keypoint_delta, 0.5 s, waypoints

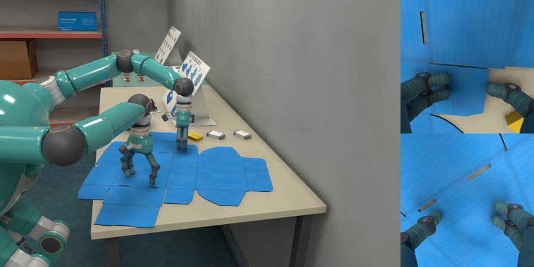R -171 572 1028, -1 100 0, -85 -1 52, 73, tips 0 -46 145, 12 45 146, -12 44 146. L -48 588 1291, 0 99 -11, 3 11 99, 45, tips 0 33 130, 12 -29 131, -12 -29 131. Base. Camera 591, 1 38 93, 100 -3 0

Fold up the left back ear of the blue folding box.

R499511501506499495498501500t500500500i500496501m500506501 L500497495499499486500501513t500496500i500500500m500500500 B500500500
